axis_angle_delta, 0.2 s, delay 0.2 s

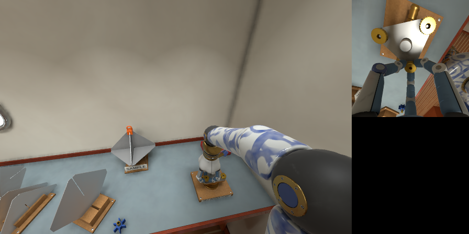R 413 86 105, 0 -1 -100, -99 -15 0, 19, tips 0 -17 146, 16 8 146, -14 9 145. Base. Camera 29 165 669, 83 13 -54, 16 -99 0

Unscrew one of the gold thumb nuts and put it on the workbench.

position: 0.0 0.1 0.0; rotation: 0.02 0.00 1.00 7.6; gripper: 0.4; thumb: 0.0 2.2 -1.3; index: -2.8 -1.5 -2.0; middle: 2.4 -1.5 -1.7
base: 0.0 0.0 0.0
